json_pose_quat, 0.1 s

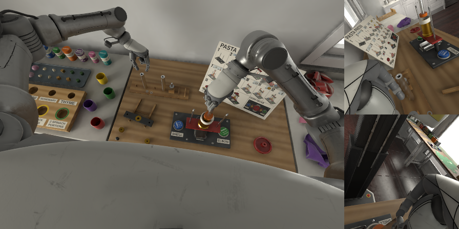R 389 -109 1092, 0 0 -100, -71 71 0, 2, tips 17 39 134, 19 65 135, 7 49 68, -11 46 60. L 623 251 980, -20 -1 -98, -2 100 -1, 20, tips 14 -25 135, 16 -75 136, 7 -47 80, -11 -44 71. Base. Head 9 66. Camera 116 10 1582, 40 6 -91, 15 -99 0
{"right": {"position": [0.389, -0.109, 1.092], "rotation": [0.001, 0.383, -0.924, 0.000], "gripper": 0.002, "thumb": [0.017, 0.039, 0.134], "index": [0.019, 0.065, 0.135], "middle": [0.007, 0.049, 0.068], "ring": [-0.011, 0.046, 0.060]}, "left": {"position": [0.623, 0.251, 0.980], "rotation": [0.102, 0.007, -0.995, 0.007], "gripper": 0.020, "thumb": [0.014, -0.025, 0.135], "index": [0.016, -0.075, 0.136], "middle": [0.007, -0.047, 0.080], "ring": [-0.011, -0.044, 0.071]}, "base": [0.000, 0.000, 0.000], "head": [0.151, 1.149]}

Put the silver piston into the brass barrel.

{"right": {"position": [0.389, -0.109, 1.093], "gripper": 0.000, "thumb": [0.025, 0.059, 0.126], "index": [0.020, 0.045, 0.127], "middle": [0.007, 0.048, 0.068]}, "left": {"position": [0.625, 0.260, 0.976], "rotation": [0.102, -0.001, -0.995, 0.002], "gripper": 0.019, "thumb": [0.015, -0.025, 0.135], "index": [0.016, -0.076, 0.136]}}
